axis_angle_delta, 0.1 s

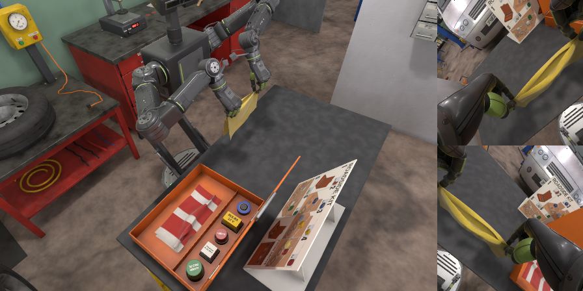R 387 -104 223, -17 -3 -99, 97 17 -17, 0, tips 16 38 123, 17 54 124, 6 45 62, -10 43 56, -22 42 51. L 384 103 223, -17 4 -99, -97 18 17, 0, tips 16 -39 123, 16 -55 124, 6 -45 63, -10 -43 56, -22 -42 51. Base. Camera 884 -772 932, -44 52 -73, 79 60 -5

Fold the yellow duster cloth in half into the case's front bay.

right position: -0.3 -0.1 0.3; rotation: -0.55 0.84 0.01 0.8; gripper: 0.0; thumb: 0.0 0.9 -0.3; index: 0.1 -0.8 -0.3; middle: 0.0 -0.1 0.1; ring: 0.0 -0.1 0.0; little: 0.1 0.0 0.0
left position: -0.3 -0.1 0.3; rotation: 0.20 0.72 0.67 0.6; thumb: 0.0 -0.8 -0.3; index: 0.1 0.8 -0.3; middle: 0.0 0.0 0.0; ring: 0.0 0.0 0.0; little: 0.0 0.0 0.0
base: 0.0 0.0 0.0
